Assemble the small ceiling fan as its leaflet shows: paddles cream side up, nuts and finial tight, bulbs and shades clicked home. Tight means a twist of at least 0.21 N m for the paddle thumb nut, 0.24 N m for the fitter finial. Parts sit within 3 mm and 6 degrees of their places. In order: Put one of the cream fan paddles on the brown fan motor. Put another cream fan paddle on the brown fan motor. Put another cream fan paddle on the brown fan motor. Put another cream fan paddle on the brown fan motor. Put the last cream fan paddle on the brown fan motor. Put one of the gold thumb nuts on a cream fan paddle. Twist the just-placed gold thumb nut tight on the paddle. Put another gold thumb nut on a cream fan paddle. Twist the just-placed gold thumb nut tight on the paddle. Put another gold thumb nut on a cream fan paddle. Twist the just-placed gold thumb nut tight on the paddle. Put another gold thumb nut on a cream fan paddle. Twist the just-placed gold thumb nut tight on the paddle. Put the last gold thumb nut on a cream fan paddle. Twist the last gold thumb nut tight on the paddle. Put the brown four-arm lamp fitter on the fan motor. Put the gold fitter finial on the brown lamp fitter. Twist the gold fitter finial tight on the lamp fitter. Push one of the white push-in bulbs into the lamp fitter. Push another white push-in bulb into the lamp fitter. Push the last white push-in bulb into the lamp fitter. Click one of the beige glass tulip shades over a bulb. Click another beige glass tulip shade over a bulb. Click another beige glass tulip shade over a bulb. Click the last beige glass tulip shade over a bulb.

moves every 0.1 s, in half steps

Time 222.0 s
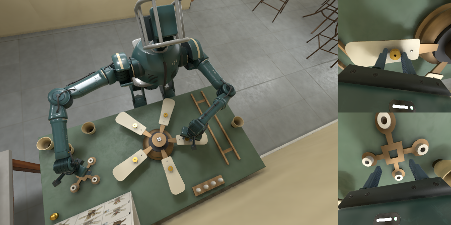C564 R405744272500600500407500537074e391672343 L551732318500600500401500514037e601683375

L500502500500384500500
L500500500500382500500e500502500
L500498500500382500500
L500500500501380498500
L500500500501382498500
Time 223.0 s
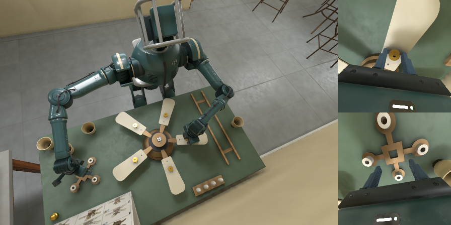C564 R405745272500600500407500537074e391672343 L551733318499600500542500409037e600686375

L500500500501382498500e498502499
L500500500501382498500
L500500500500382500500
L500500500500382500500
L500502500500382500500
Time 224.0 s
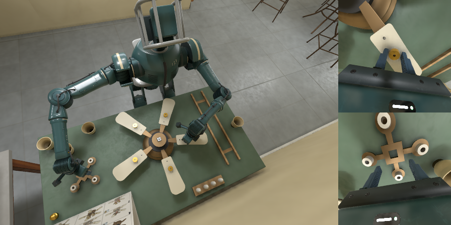C564 R405745272500600500407500537074e391672343 L550733318500600500556500583030e599691375

L500500500500456500500
hold
hold
L502500501500530500500
L502500501500576500500e507486503
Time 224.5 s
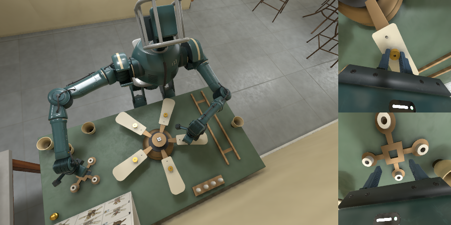C564 R405745272500600500407500537074e391672343 L550733318499600500559500581025e598692375

L502500501500606500500
L502500501500616500500
L502500501500616500500
L502500501499616502500
L502500501499618502500e504486500
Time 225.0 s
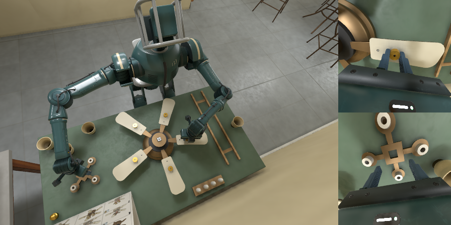C564 R405745272500600500407500537074e391672343 L550733318500600500600500491025e599689375

L504500502500618500500
L504500502500616500500
L504500502502616501500
L504500502502616501500
L504500502502616501500
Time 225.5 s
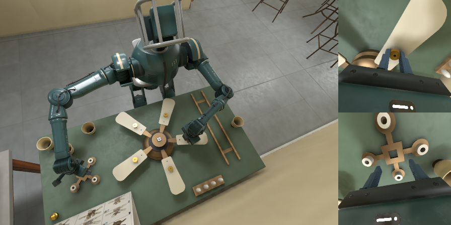C564 R405745272500600500407500537074e391672343 L550733318500600500542500409025e600687375

L504500502502616501500e504490502
L504500502502616501500
L504500500502616501500
L504500500502618501500
L504500500500616500500e501488498
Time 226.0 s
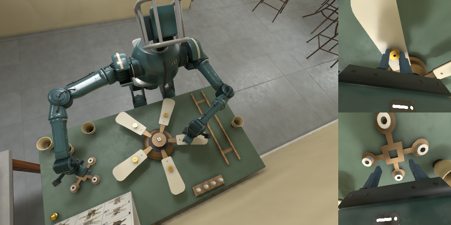C564 R405744272500600500407500537074e391672343 L550733318499600500442500418025e600685375

L504500500500616500500
L504500500500616500500
L503500499500616500500
L503500499500600500500
L503500499500574500500
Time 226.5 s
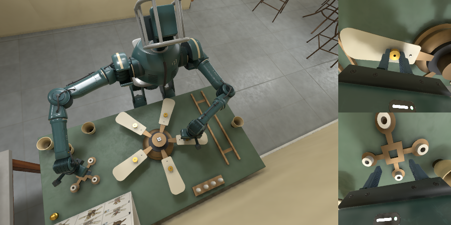C564 R405745272500600500407500537074e391672343 L550733318500600500400500500025e600684375

L503500499500544500500
hold
hold
L503500499500508500500
L503500499500534500500
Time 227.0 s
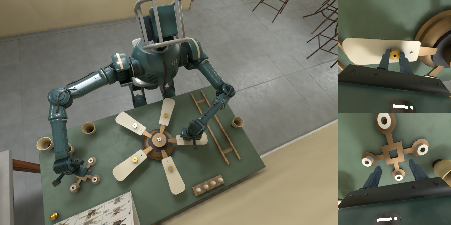C564 R405745272500600500407500537074e391672343 L550733318500600500401500517025e600684375

L503500499500558500500e499490497
L503500499500548500500
hold
hold
hold
L501500498500502500515
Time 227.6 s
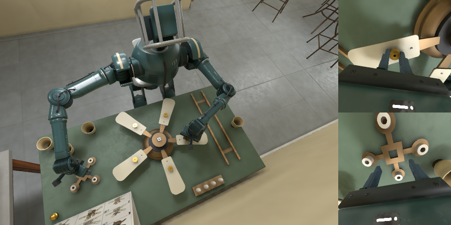C564 R405745272500600500407500537074e391672343 L550733318500600500409500541025e601683375

hold
hold
hold
hold
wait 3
R500510500 L500496500
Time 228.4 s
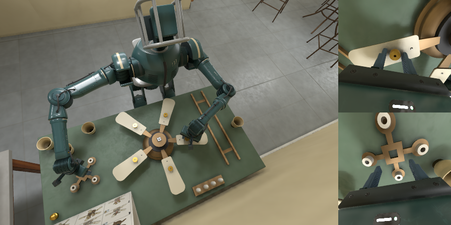C564 R405744272500600500407500537074e391672343 L550733318500600500409500541040e600683375

R499524502 L500490500
R499542502 L500482500
R499552502 L501476503
R499546502 L511472511500492500500
R499532502500500500460e502516496 L525468523500482500500
